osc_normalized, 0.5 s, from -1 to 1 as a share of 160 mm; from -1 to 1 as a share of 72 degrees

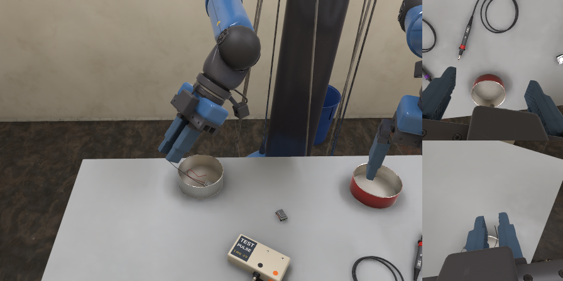R 474 -183 90, 54 -39 -75, -59 -81 0, 18. L 476 205 158, 0 0 -100, 0 -100 0, 94. Base. Camera 922 46 555, -71 -24 -66, -32 95 0

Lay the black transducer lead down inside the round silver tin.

[-0.004, 0.005, -0.151, 0.000, 0.000, 0.000, 1.00, 0.000, 0.000, 0.000, 0.000, 0.000, 0.000, -1.00, 0.002, 0.000, 0.000]
